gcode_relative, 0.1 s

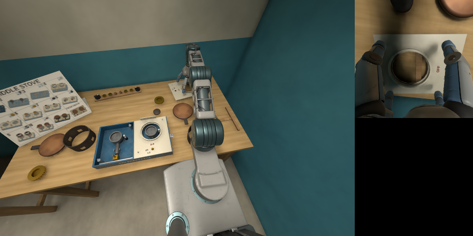R 758 -80 68, 0 0 -100, 60 80 0, 160, tips 0 -94 157, 94 0 158, 0 94 157, -94 0 158. Base. Head -11 55. Camera 11 150 706, 56 -11 -82, -18 -98 0

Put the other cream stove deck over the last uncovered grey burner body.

G91 G1 X2.5 Y-2.9 Z-8.4
